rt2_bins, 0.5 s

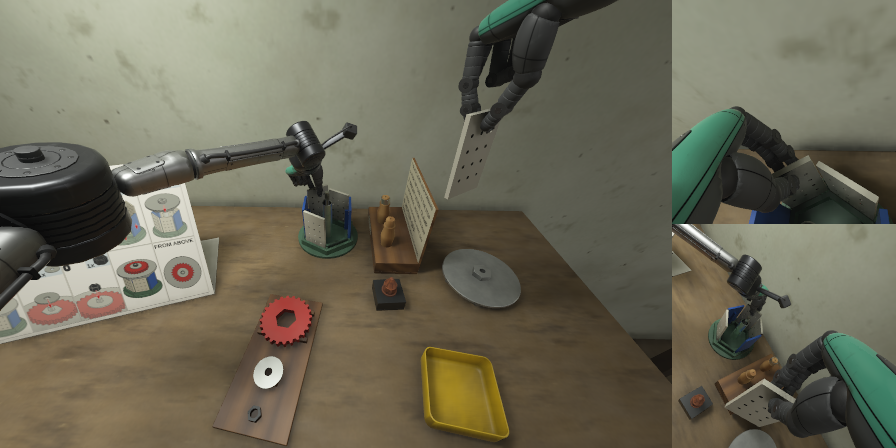R 430 -173 397, 0 -1 -100, 87 49 -1, 1, tips 16 37 124, 23 53 126, 7 53 125, -10 43 56, -22 41 51. L 696 48 122, 14 -21 -97, -89 -46 -3, 1, tips 15 -37 124, 24 -53 125, 6 -53 126, -10 -43 56, -22 -42 50. Base. Head 0 36. Camera 125 0 496, 76 0 -65, 0 -100 0

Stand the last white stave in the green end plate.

0 128 128 128 128 128 128 255 128 128 128 128 128 128 128 128 128 128 128 128 128 128 128 128 128 119 128 128 128 255 128 128 128 128 128 128 128 128 128 128 128 128 128 128 128 128 128 128 128 128
